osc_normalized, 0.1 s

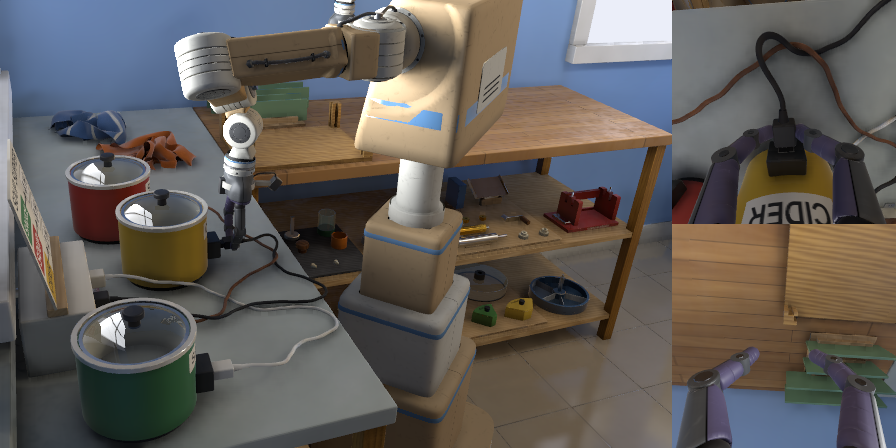R 449 -512 210, 5 -5 -100, 65 76 0, 58, tips 0 -37 146, 0 37 146. L 274 346 52, 7 7 -100, -73 69 0, 19, tips 0 19 145, 0 -17 146. Base. Camera -420 1415 738, 36 -82 -45, -90 -43 6

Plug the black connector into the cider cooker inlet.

[0.000, 0.000, 0.000, 0.000, 0.000, 0.000, 0.08, 0.000, 0.000, 0.000, 0.000, 0.000, 0.000, 0.032, 0.040, 0.000, 0.000, 0.000, 0.000, 0.94, 0.000, 0.000, 0.000, 0.000, 0.000, 0.000, 0.000, 0.000, 0.000]
